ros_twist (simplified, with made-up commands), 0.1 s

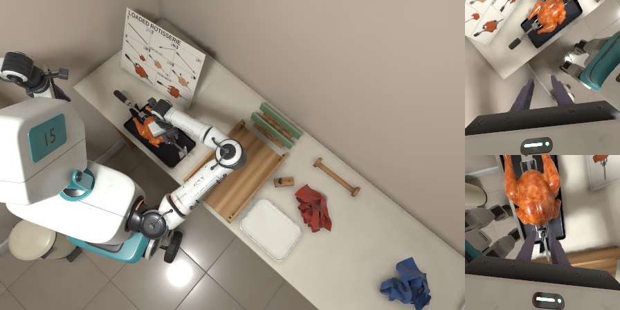R 399 -114 128, 0 1 -100, 74 -67 0, 35. L 311 206 348, 9 0 -100, -76 -64 -7, 46. Base. Camera 14 -418 1286, 33 3 -94, 32 -94 9

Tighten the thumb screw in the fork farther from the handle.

right_twist: {linear: {x: 0.000, y: 0.000, z: 0.000}, angular: {x: 0.00, y: 0.00, z: 1.15}}
right_gripper: {position: 0.035}
left_twist: {linear: {x: 0.000, y: 0.000, z: 0.000}, angular: {x: 0.00, y: 0.00, z: 0.00}}
left_gripper: {position: 0.046}
cmd_vel: {linear: {x: 0.000, y: 0.000}, angular: {z: 0.00}}
